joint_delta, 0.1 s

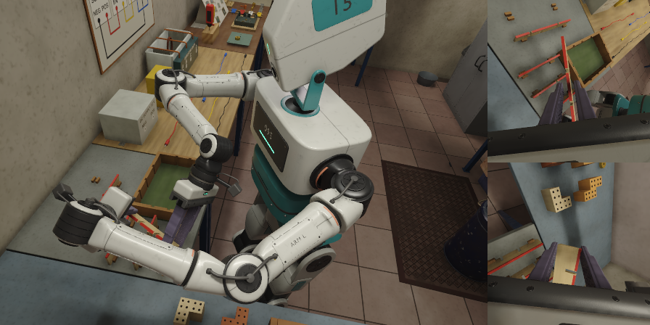R joints 97 4 -88 107 -119 77 -18, 442 145 1044, 51 35 -79, 64 45 62, 46. L joints 82 21 -58 59 -73 100 -7, 532 50 1069, -25 -58 -77, -68 -46 57, 22. Torso joints 383. Base. Camera 484 578 1733, -31 -66 -69, -93 35 9

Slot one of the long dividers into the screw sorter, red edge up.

R500499500500500501500490 L483496495516496482508500 B500500500
